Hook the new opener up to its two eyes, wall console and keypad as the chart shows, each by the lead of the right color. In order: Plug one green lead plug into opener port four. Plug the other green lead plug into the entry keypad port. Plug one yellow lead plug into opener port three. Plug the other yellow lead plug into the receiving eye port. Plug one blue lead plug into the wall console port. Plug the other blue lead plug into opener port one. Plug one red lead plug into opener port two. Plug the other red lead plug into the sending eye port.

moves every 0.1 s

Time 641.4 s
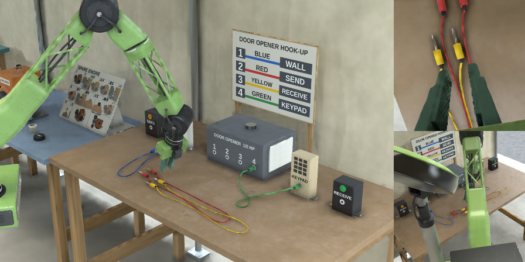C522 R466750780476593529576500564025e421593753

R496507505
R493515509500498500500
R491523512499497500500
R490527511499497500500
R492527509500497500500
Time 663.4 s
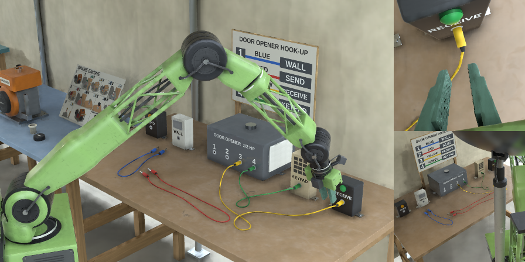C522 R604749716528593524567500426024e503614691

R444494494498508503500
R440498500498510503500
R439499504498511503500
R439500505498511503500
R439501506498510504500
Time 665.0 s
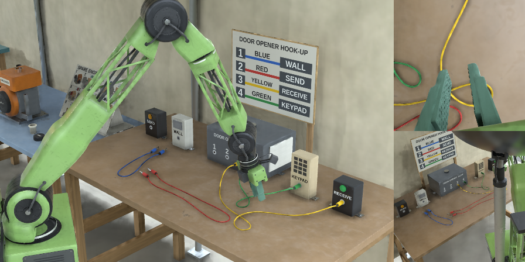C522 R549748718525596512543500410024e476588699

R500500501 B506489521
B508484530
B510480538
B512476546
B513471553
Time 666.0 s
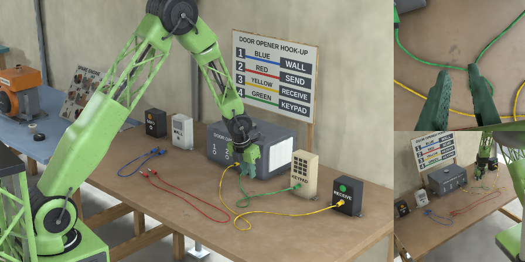C522 R542748763519596520573500431024e480588718

B507447581
B504445582
B500445583
B497445583
B494446582
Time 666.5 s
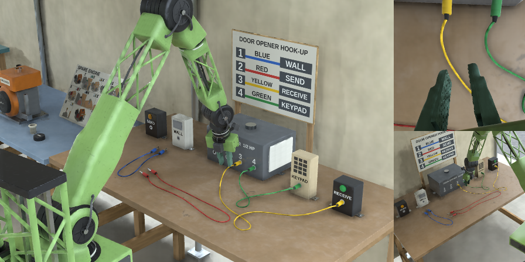C522 R520748787512596525590499457024e475588725

B491449579
B489452576
B487456572
B485460567
B484465561
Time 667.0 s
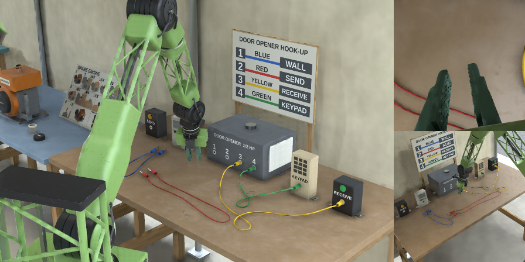C522 R490748796505596527599499483024e464588724

B485470555
B487475549
B488480541
B490485532
B492489524
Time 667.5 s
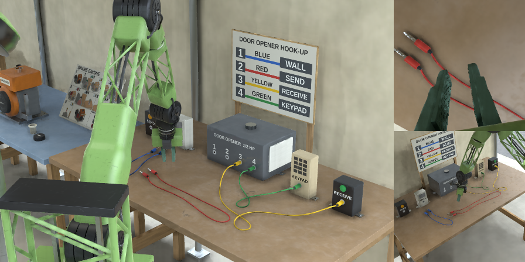C522 R467748795500596528600499500024e454588720

B495493515
B498497507
hold
hold
hold
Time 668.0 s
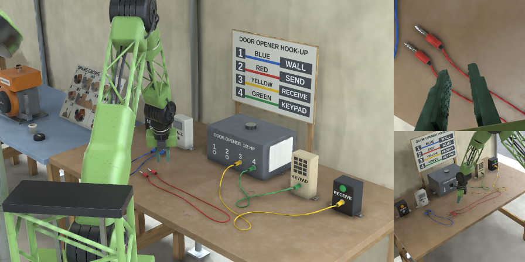C522 R463748795500596528600500503024e452588719

hold
hold
R498500511500502500500
R497501523501504500500
R495502536502508500500
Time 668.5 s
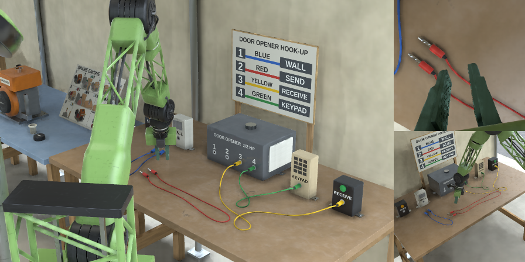C522 R462748801501596528600500499024e451589722

R494501544502511500500
R494501546502513500500
R495502543503513499500
R495501541503514499500
R494501544504515499500
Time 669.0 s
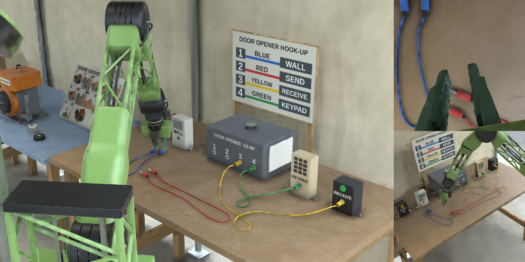C522 R459749825509595531597500474024e445598732

R494501545504515499500
R495501547503514499500
R494501548503513499500
R495502541502510499500
R496501531502507499500
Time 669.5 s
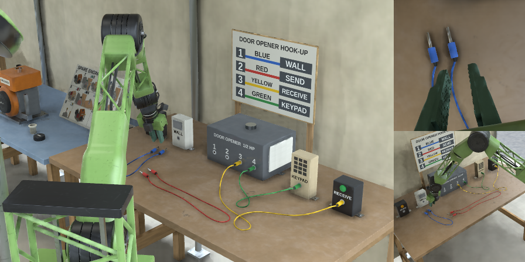C522 R455750848517593532588500453024e439610744

R498500518
hold
hold
hold
R502509503
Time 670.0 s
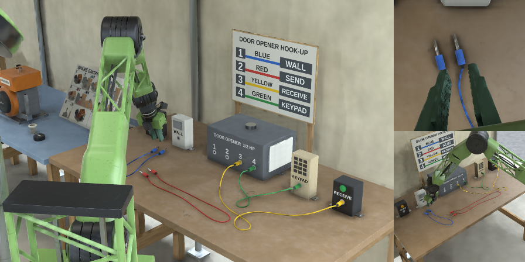C522 R455750851518593533588500452024e438612746

R504518506500499500500
R505526508
R505528508500498500500
R503527507
R502524504
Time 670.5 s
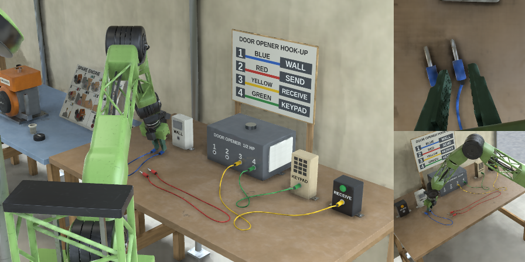C522 R457764855518593533589500454024e440621753

R501516503
R501511502
R501507501
hold
R500502500500500500476
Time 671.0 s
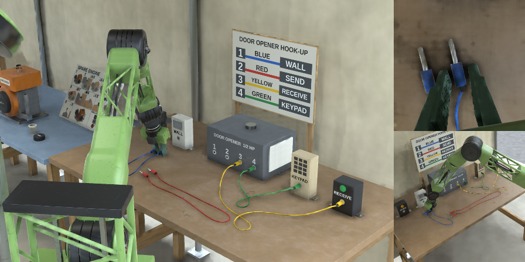C522 R457767856517593533589500454024e441625755

hold
hold
hold
hold
hold
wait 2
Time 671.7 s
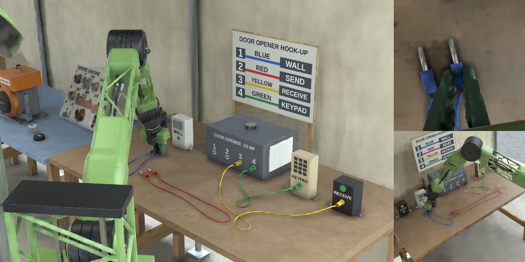C522 R457768856517593533589500454012e441625755

R500489500
R501479500500501500500
R503472501500509500500
R507475503500517500500
R512486508500520500500
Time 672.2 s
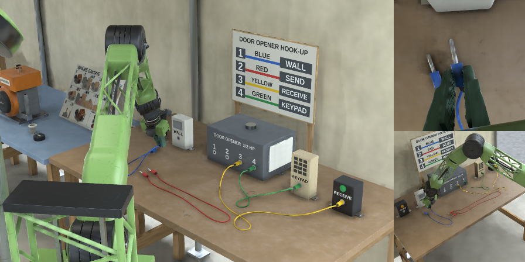C522 R458759856520593532584500446012e440620752

R518498512500519500500
R518507514499511500500
R513505511500504500500
R507501506
hold
